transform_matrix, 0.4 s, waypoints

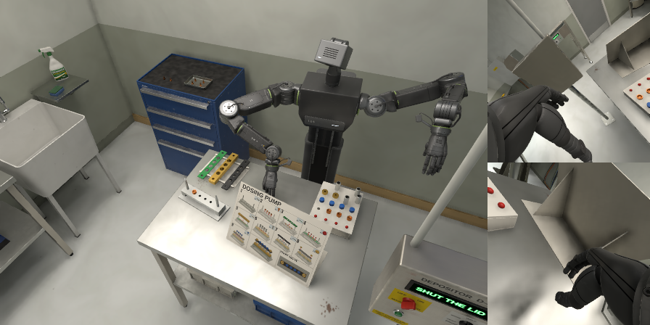R 467 -161 995, 0 0 -100, 99 12 0, 32, tips 12 17 104, 20 61 105, 6 61 105, -9 34 55, -18 32 50. L 391 413 1303, 0 0 -100, -100 0 0, 81, tips 13 10 103, 18 -89 104, 3 -90 105, -11 -90 102, -24 -88 86. Base. Camera 1384 92 2197, -64 -27 -72, -34 94 -5
right matrix: -0.125 0.992 -0.005 0.467 0.992 0.125 0.000 -0.161 0.001 -0.005 -1.000 0.995; gripper: 0.032; thumb: 0.012 0.017 0.104; index: 0.020 0.061 0.105; middle: 0.006 0.061 0.105; ring: -0.009 0.034 0.055; little: -0.018 0.032 0.050
left matrix: 0.000 -1.000 -0.002 0.391 -1.000 0.000 0.000 0.413 0.000 0.002 -1.000 1.303; gripper: 0.081; thumb: 0.013 0.010 0.103; index: 0.018 -0.089 0.104; middle: 0.003 -0.090 0.105; ring: -0.011 -0.090 0.102; little: -0.024 -0.088 0.086
base: 0.000 0.000 0.000

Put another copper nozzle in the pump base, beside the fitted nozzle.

right matrix: -0.126 0.992 -0.005 0.467 0.992 0.126 0.004 0.004 0.004 -0.005 -1.000 1.000; little: -0.018 0.033 0.050
left matrix: 0.000 -1.000 -0.003 0.392 -1.000 0.000 -0.001 0.413 0.001 0.003 -1.000 1.302
